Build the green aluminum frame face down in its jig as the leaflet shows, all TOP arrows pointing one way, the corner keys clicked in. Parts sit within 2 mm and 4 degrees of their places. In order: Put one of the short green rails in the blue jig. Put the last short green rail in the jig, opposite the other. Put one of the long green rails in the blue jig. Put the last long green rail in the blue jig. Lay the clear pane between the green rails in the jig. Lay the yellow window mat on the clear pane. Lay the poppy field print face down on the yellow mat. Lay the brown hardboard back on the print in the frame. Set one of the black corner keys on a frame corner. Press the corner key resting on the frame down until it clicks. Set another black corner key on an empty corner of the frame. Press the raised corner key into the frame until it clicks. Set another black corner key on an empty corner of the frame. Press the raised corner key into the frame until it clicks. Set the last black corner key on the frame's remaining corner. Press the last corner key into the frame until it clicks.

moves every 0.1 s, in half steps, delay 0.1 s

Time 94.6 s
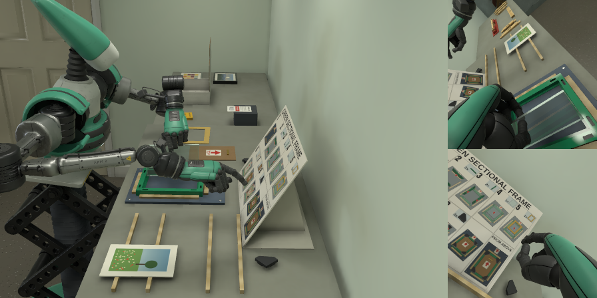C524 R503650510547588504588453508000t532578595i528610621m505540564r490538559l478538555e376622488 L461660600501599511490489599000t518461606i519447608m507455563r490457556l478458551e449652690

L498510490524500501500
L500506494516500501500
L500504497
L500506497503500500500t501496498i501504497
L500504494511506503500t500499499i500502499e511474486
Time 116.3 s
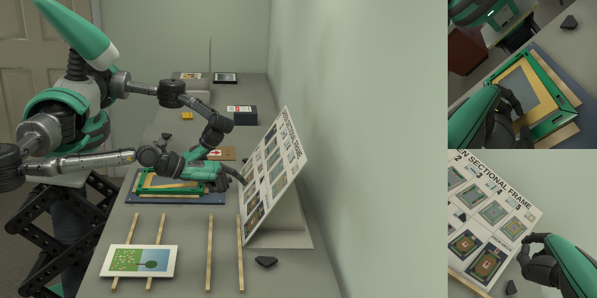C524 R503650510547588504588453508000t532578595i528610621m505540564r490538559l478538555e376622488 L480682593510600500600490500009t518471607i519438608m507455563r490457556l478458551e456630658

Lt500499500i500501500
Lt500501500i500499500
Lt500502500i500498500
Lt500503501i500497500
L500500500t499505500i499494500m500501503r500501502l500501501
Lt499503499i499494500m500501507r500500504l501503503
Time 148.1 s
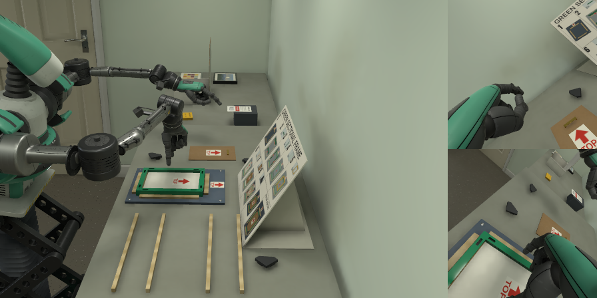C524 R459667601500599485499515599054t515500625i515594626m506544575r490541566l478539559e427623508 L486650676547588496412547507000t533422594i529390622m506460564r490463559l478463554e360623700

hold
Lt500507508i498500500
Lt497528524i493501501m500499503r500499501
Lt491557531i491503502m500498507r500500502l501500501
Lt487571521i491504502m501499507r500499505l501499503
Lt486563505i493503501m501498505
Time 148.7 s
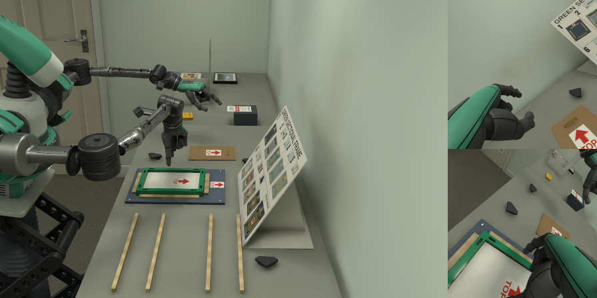C524 R458667601500599485499515599054t515500625i515594626m506544575r490541566l478539559e427623508 L486650676547588496412547507022t528462624i521392623m506459569r490462560l478463555e360623700

Lt490537497m500498504l500498504
Lt495517496i498501500r500499501
Lr500499501l500500501
Lr500499501l501500501
Lr500499501
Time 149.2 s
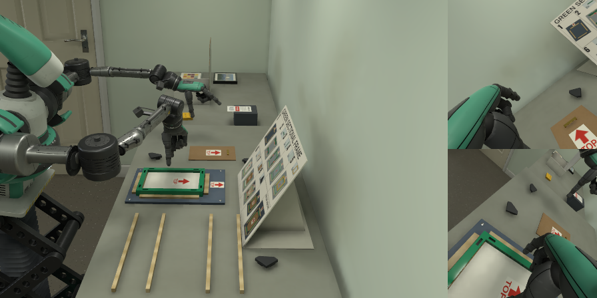C524 R458667601500599485499515599054t515500625i515594626m506544575r490541566l478539559e427623508 L486650676547588496412547507071t515512623i515395624m506457574r490461564l478461559e360623700

Lr500499501
L500500500t500493502i500506502r500499501
R504496482504506498500 L510510493502498507500t500488502i500514502
R509492456508516500500e492498448 L525526482502496516500t500485501i500517497
R517488425511528500500e480498414 L543542469502494527500t500489497i500512494
R523486400516536498500e468502392 L557558460502492535500t500491492i500510486e604506475
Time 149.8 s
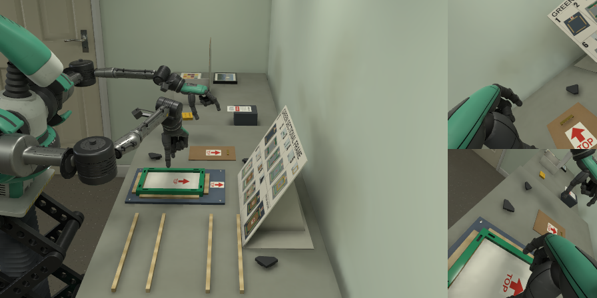C524 R460665592499600491511510599054t515500625i515594626m506544575r490541566l478539559e425623497 L491655673536593497407537505047t516497624i516413622m506457574r490460566l479461560e369624699

R527484385518542495500e452504380 L568568454504490542500t500490486i501511486
R527482376518544495500e438506380 L574574454503488547500t500490485i501511490
R527480376517546494500e427504389 L560578460501490537500t501489490i501510496
R527482376518546492500e420504402 L540576472501492525500t501488495
R524480376517546491500e414502413 L520562488502496513500t501490498i501505499
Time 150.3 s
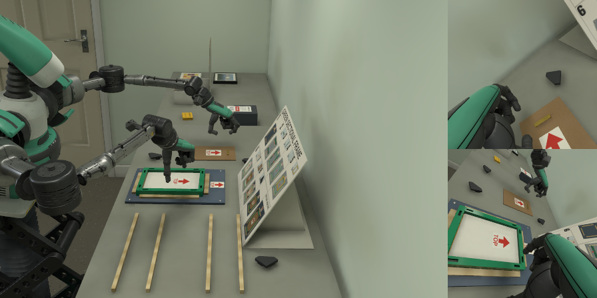C524 R468662564503600506547493588054t515500625i515594626m506544575r490541566l478539559e412624471 L505674663504600500400504498024t516482608i517429608m506457574r490460566l479461560e395626688

R522480375514546488500e412500424 L504546496t501491499i501505500
R522482378512546487500e412500436 L500524500500500500500t499504499i500502499l500500499
R524482379514546486500e412500447 Lt499506500i500501500
R525482378512546484500 Lt500501500i500502500
R524482376510546484500 Lt501494500
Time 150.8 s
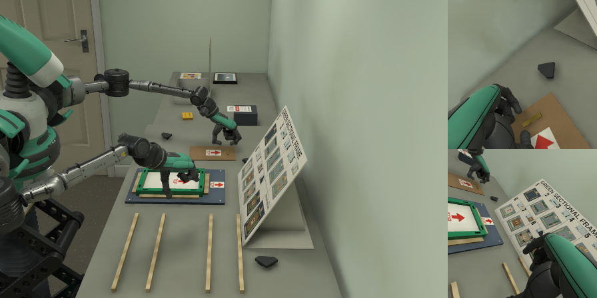C524 R476656527523596516579472555054t515500625i515594626m506544575r490541566l478539559e384624449 L507682662500600500400500497018t516478606i517433607m506457574r490460566l479461559e400628684

R522484378508548483500 Lt500499500i500503500
R524482382507548481500 Lt500499500i500501500
R523484389505542483500 Lt500499500
R520486403504538484500 Lt500497499i500502499m500500499r500500499
R515490426501530487500 Lt501497500i500500501m500499500r499500500
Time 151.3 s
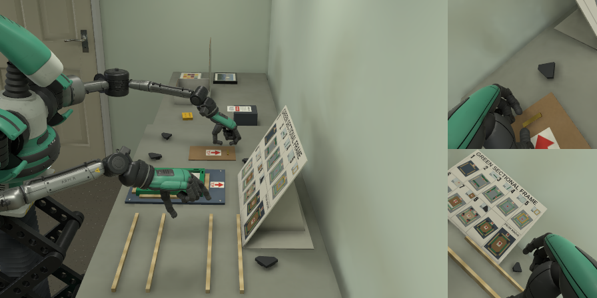C524 R483652499541591510588458520054t515500625i515594626m506544575r490541566l478539559e370624445 L507682662500600500400500497013t517474606i518435608m506457574r490460566l479461559e400628684

R512490450500520492500 Lt500499500i500502500r499500500
R506494473500510497500 L499500501t500499500i500499500m500500501r500500501l500500501
R501498490499504499500 Lt500499500
hold
hold
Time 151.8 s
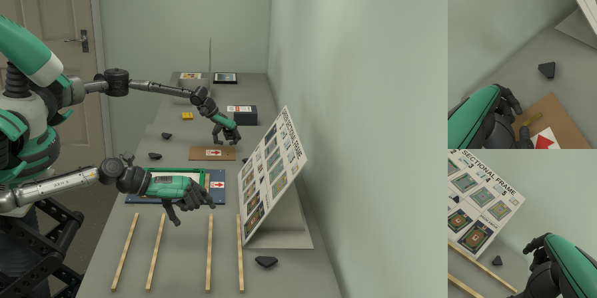C524 R485650489547588504588453508054t515500625i515594626m506544575r490541566l478539559e366624444 L506682662500600500400500497010t517471606i518435608m506457574r490460566l478461560e400628684

L504512496
L507524493
L506528494
L503526497
L501524499
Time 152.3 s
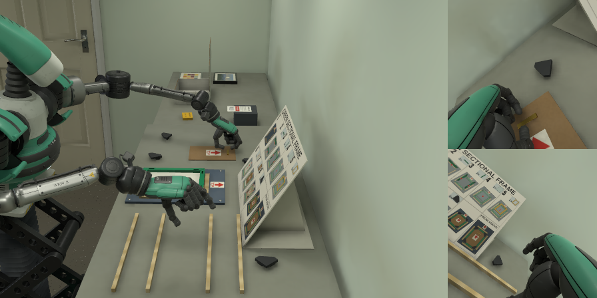C524 R485650489547588504588453509054t515500625i515594626m506544575r490541566l478539559e366624444 L508688661500600500400500497010t517471606i518435608m506457575r490460566l479461560e402630683

L500520500
L499512501
hold
hold
Lt500498500i500502501
Lt500495500i500504501
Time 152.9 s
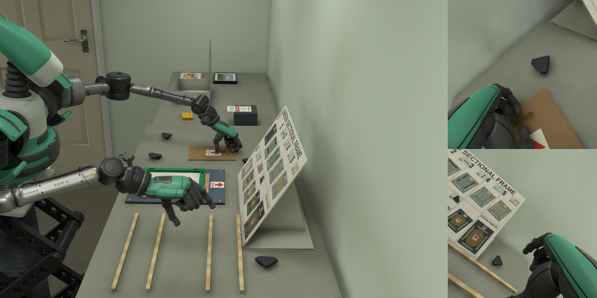C524 R485650489547588504588453509054t515500625i515594626m506544575r490541566l478539559e366624444 L508690661500600500400500497010t517471606i518435607m506457575r490460566l479461560e402631683

hold
Li500505500
Li500505500
Lt500499500
Lt500498500i500504500
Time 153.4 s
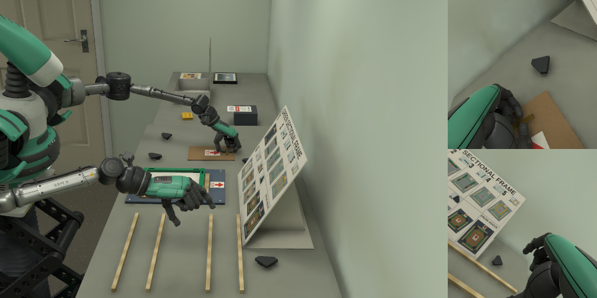C524 R485650489547588504588453509054t515500625i515594626m506544575r490541566l478539559e366624444 L508690661500600500400500497002t517466606i518441607m506457574r490460566l479461560e402631683

Lt500502500i500504500
Li500504501
Li500504501
Li500504500
Lt500496499i500502499m500500499r500500499l500500499
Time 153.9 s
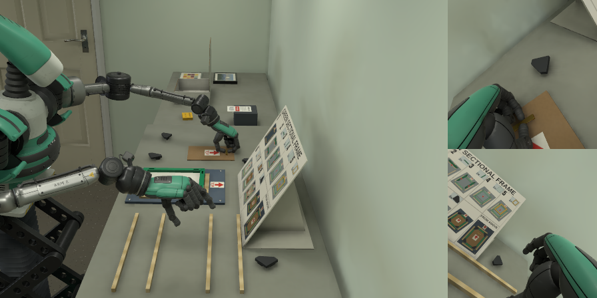C524 R485650489547588504588453509054t515500625i515594626m506544575r490541566l478539559e366624444 L508690661500600500400500497000t517468606i519448607m506457574r490460566l478461560e402631683

Lt501495498i501502498m500500497r500500497l501500498
Ll501500497
Lm500500497r500500497
R501500501 Lt500497499i500503499l500499498
Lm500499498r500499498
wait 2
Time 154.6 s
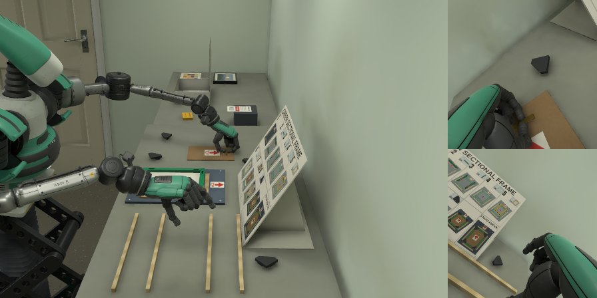C524 R485650489547588504588453509054t515500625i515594626m506544575r490541566l478539559e366624444 L508690661500600500400500497000t518465605i519447607m506456570r490459562l479460556e402631683

L500480500
L500454500
L501422501
L500400500
L499384499
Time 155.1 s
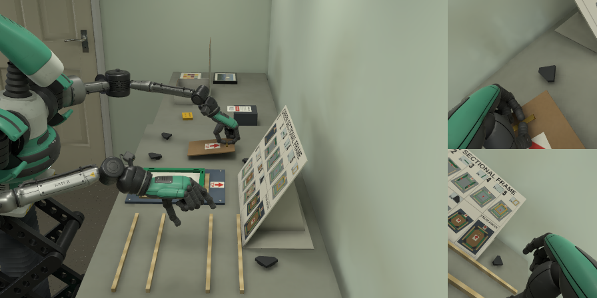C524 R485650490547588504588453509054t515500625i515594626m506544575r490541566l478539559e366624444 L508678661500600500400500497000t517465606i519448607m506456569r490459562l479460556e401629683

L498380496500500500500e501458499
L491390478500504494500
L479408452500510489500
L464446422500516480500
L454482398499520475500
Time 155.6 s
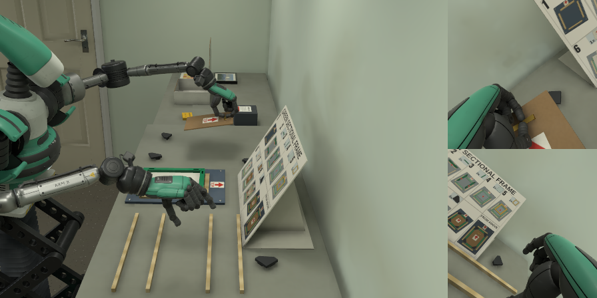C524 R485650489547588504588453509054t515500625i515594626m506544575r490541566l478539559e366624444 L504650651509600500401509504000t517465606i519448607m506456569r490459562l479460556e398620686

L451500387496522472500
L451502387494522472500e476510516
L451504387494522472500e479506513
L451504387494522472500
L451504387491524472500
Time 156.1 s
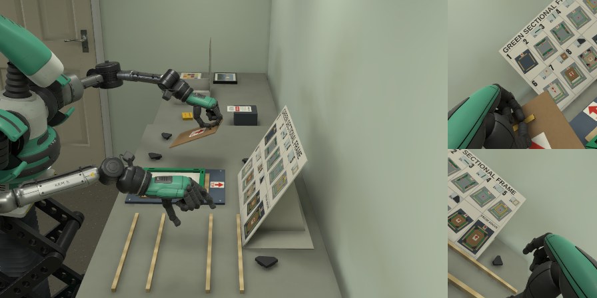C524 R485650489547588504588453509054t515500625i515594626m506544575r490541566l478539559e366624444 L493650623533594493408534521000t517465606i519448607m506456569r490459562l479460556e393622690

L449506388489524473500
L452502388489522473500
L455502391489522473500e522526485
L458504402488520475500e524528481
L463502415488518480500e522528482
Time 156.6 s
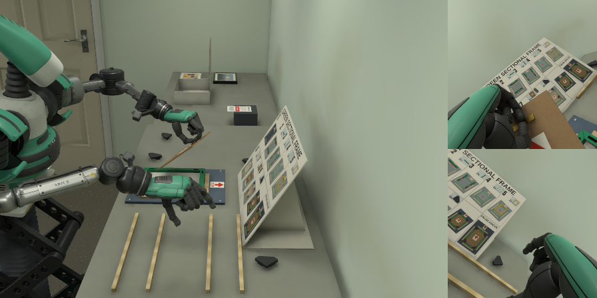C524 R485650489547588504588453509054t515500625i515594626m506544575r490541566l478539559e366624444 L481650592553582477426558534000t517465606i519448607m506456569r490459562l479460556e395628688

L472500437491514486500
L482502461496508490500t500497499i501504499l500500499
L492500482497504494500
hold
L500500500t500495498
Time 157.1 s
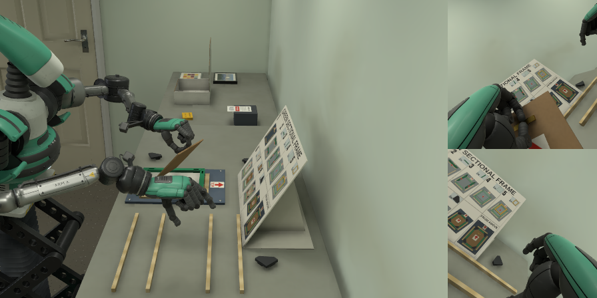C524 R485650489547588504588453509054t515500625i515594626m506544575r490541566l478539559e366624444 L476650580558574467435567537000t517465607i520449608m506456569r490459561l478460555e400634684

hold
hold
L500504500
L500508503
L500510503
L499510501
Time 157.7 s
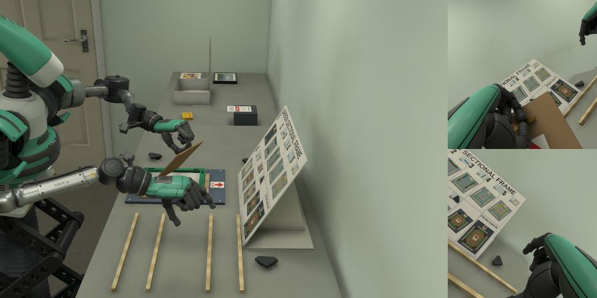C524 R485650489547588504588453509054t515500625i515594626m506544575r490541566l478539559e366624444 L476651580558574467435567537000t517465607i520448608m506456569r490459561l478460555e399635684

L499512499
L499512499
L500512500
L500510503500498500500
L499508510500486503500
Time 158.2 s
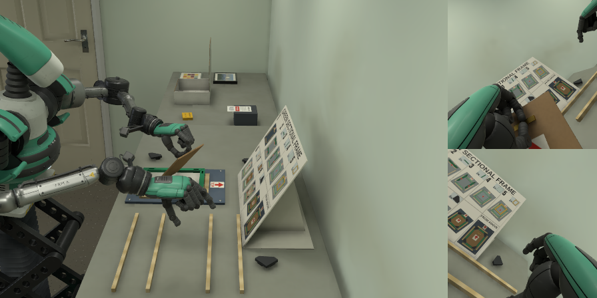C524 R485650489547588504588453509054t515500625i515594626m506544575r490541566l478539559e366624444 L476655580558574467435567537000t517465607i520448608m506456569r490459561l478460555e399637684

L496506516502474507500
L496506518503468508500
L495504520503468508500
L494504524502468507500e518500484
L489506526502468507500
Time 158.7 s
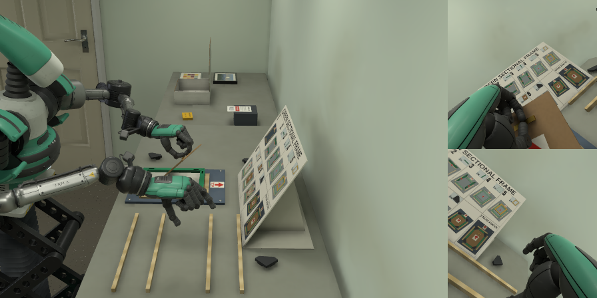C524 R485650489547588504588453509054t515500625i515594626m506544575r490541566l478539559e366624444 L475657585560578481425563522000t517465607i520448608m506456569r490459561l478460555e402639681

L489506526503466508500
L489506526503466508500
L486506526503468508500
L484508526502470510500
L488510516502480513500
